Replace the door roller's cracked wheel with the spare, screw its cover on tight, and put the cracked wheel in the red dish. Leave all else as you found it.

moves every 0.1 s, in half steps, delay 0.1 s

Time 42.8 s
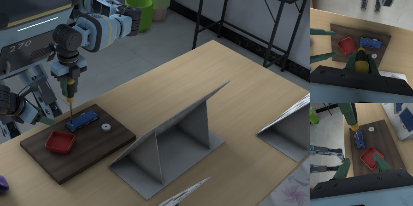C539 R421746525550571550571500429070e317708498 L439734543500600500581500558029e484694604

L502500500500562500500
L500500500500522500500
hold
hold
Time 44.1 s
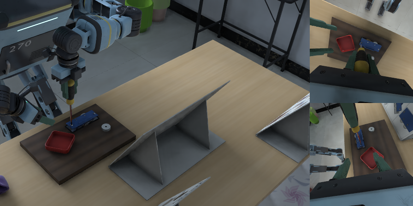C539 R421746525550571550571500429070e317708498 L439736542500600499552501585029e484694604

L500504498502384500500
L500504500500386500500
L500504500500386500500
L502504498500386502500
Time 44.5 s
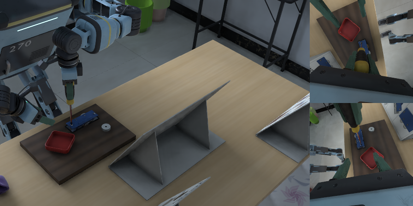C539 R421746525550571550571500429070e317708498 L439736542500600499458501591029e484693604

L502504498502384502500
L500504500502384500500e500490502
L500504500500386500500
L500504500500386500500
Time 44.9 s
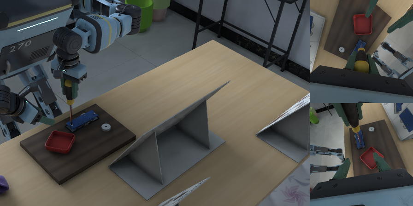C539 R421746525550571550571500429070e317708498 L439736542501600500403501526029e484691604

L502504500502384502500
L502504500502384502500
L500504500500384500500
L500504500500386500500
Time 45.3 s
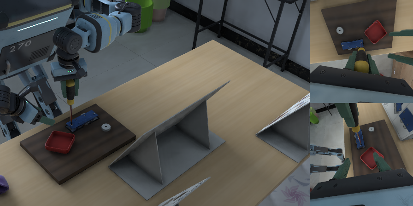C539 R421746525550571550571500429070e317708498 L440736542500600500412500452029e484690604

L500504500500386500500
L502504500502386502500e502486504
L500504500500386502500
L500502502500394500500
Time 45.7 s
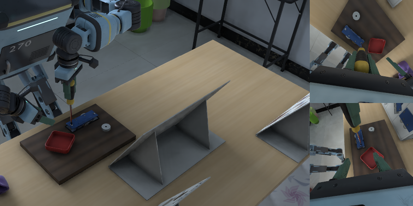C539 R421746525550571550571500429070e317708498 L440736542500600501480501402029e484687605

L500494500500442500500
L502486500500500500500
L500486500500556500500
L500494498500594500500
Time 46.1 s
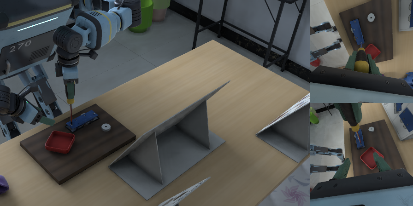C539 R421746525550571550571500429070e317708498 L440734542500600500516500401029e484685605

L500498498500608500500
L500500498498610498500
L498500500498610498500
L498498500500612500500
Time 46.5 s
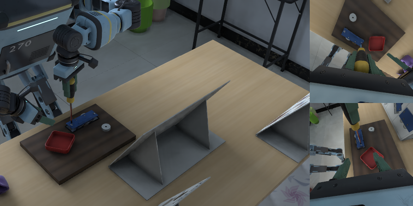C539 R421746525550571550571500429070e317708498 L440734542500600500448500415029e484687604

L500500500500612500500
L500500500498612500500
L498500500498612500500
L500500500500610498500
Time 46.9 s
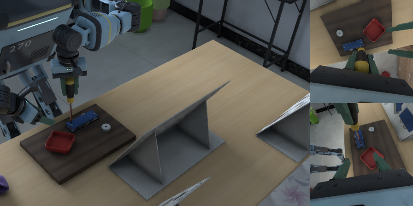C539 R421746525550571550571500429070e317708498 L440734542500600500401500484029e484690604

L500500500500610498500
L498498500500612500500
L498500500500612500500
L500500500498610500500
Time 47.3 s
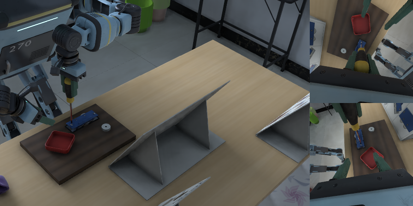C539 R421746525550571550571500429070e317708498 L439734542501600500423501564029e484691604

L500500502498612500500
L500500502500612498500
L500500502500612498500
L500498500500612500500
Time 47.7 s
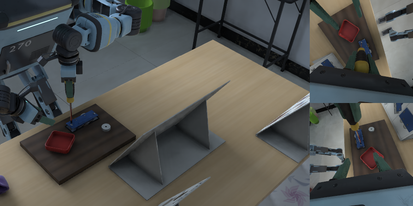C539 R421746525550571550571500429070e317708498 L439734542500600499498501600029e484693604

L500498500500612500500
L500500500500612500500
L500500500500612500500
L500500502498604498500
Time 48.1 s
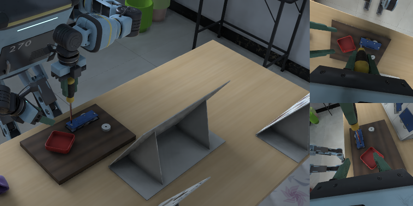C539 R421746525550571550571500429070e317708498 L439734542499600500581501559029e484695603

L500500502498562498500
L502500500500522500500
hold
hold
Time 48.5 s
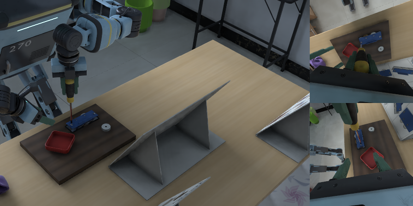C539 R421746525550571550571500429070e317708498 L439734543500600500597500523029e484695604

hold
L498510500
L498518500500492500500
L500514500500452500500
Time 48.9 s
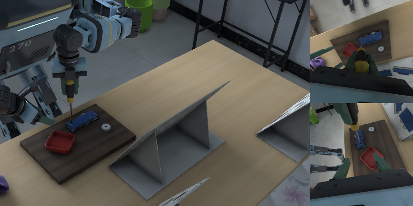C539 R421746525550571550571500429070e317708498 L439735542499600500597501523029e484695603

L500504500500410500500
L500504500500390500500
L500504498502386502500
L500504498502384502500e500492500
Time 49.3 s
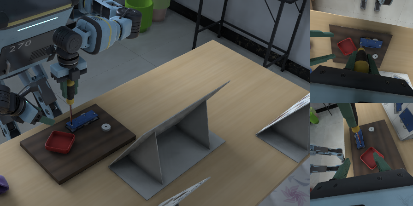C539 R421746525550571550571500429070e317708498 L439736543500600499569501572029e484696604

L500504500500384500500
L500504500500386500500
L500504498500386502500
L500504498502386502500
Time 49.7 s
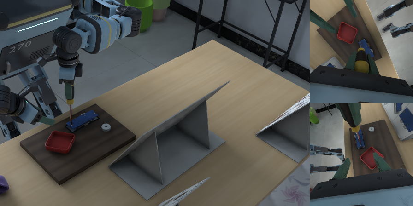C539 R421746525550571550571500429070e317709498 L439736542500600499489501599029e484694604

L500504500502386500500
L500504500500384500500
L500504500500384500500
L502504500500384502500
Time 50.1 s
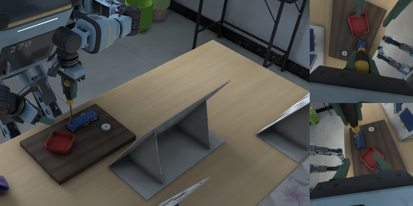C539 R421746525550571550571500429070e317709498 L439736542501600499411501546029e484693604

L502504500502386502500
L500504500502386502500
L500504500502384500500
L500504500502386500500
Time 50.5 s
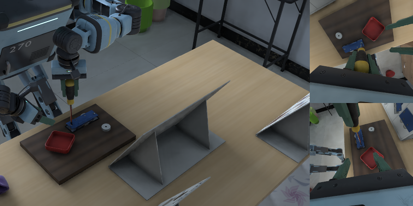C539 R421746525550571550571500429070e317709498 L440736542500600500408500462029e484692604

L500504500500386500500
L500504502500384500500
L500504500500384502500e502486504
L500504500500386502500
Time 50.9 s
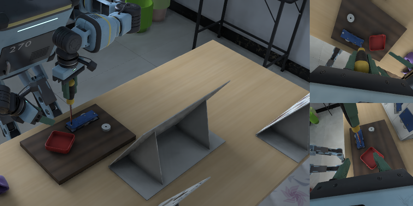C539 R421746525550571550571500429070e317708498 L440736542501600500470500405029e484689604

L500502500500396502500
L500494500500444500500
L500484500500502500500
L500486500500556500500
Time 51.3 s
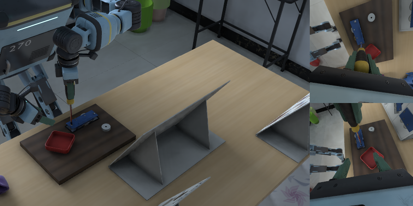C539 R421746525550571550571500429070e317708498 L440736542500600500527500404029e484688605

L502494498500594500500
L500500498500608500500
L500500500498610500500
L498498500498610498500
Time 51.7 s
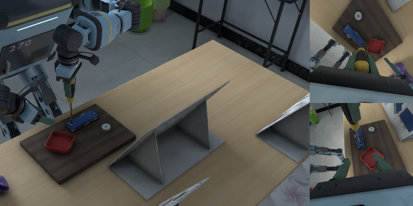C539 R421746525550571550571500429070e317708498 L440734542500600501457501410029e484689604

L500498500498612498500
L500500500500612500500
L500500500500612500500
L498500498500610500500
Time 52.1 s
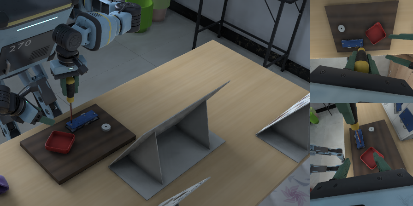C539 R421746525550571550571500429070e317708498 L440734542500600500407500463029e484690604

L498500500498612498500
L498500500498612498500
L500500500500612500500
L500500500500612500500
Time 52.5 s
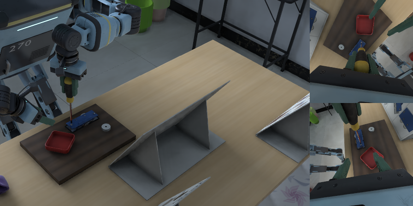C539 R421746525550571550571500429070e317708498 L439734542501600499411501546029e484692604

L500500502500610500500
L498498502500612500500
L498498500500612500500
L500500500498610498500
